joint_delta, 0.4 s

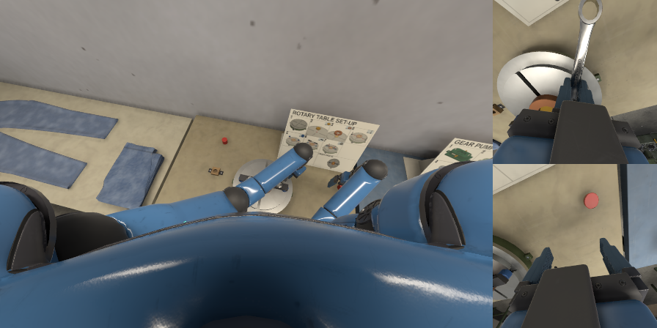R joints 49 -4 113 0 -110 -24, 296 -462 135, 0 0 -100, -42 -91 0, 93. L joints -56 32 62 0 -94 4, 385 -230 119, 0 1 -100, -79 -62 0, 18. Torso joints 836. Base. Camera 92 -4 890, 42 -2 -91, -5 -100 0

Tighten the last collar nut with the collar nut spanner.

R500499501500500500500 L485499503499498415482 B500500500
